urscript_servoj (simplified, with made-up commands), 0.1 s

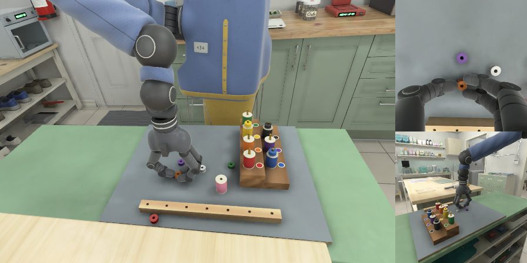R joints 120 15 -119 108 -60 21 82, 697 37 20, 0 2 -100, -17 98 2, 9, tips 0 -18 159, 15 13 161, -15 13 161. Torso joints 483. Camera 1080 272 509, -73 -30 -61, -32 94 -9
servoj([2.0979, 0.2575, -2.0786, 1.8857, -1.0518, 0.3705, 1.4257])
rq_move(241)
set_thumb([0.000, -0.018, 0.159])
set_index([0.015, 0.013, 0.161])
set_middle([-0.015, 0.013, 0.161])
set_torso([0.483])

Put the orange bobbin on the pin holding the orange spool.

servoj([2.1126, 0.2555, -2.0623, 1.8874, -1.0641, 0.3890, 1.4329])
rq_move(255)
set_thumb([0.000, -0.013, 0.155])
set_index([0.015, 0.009, 0.158])
set_middle([-0.015, 0.009, 0.158])
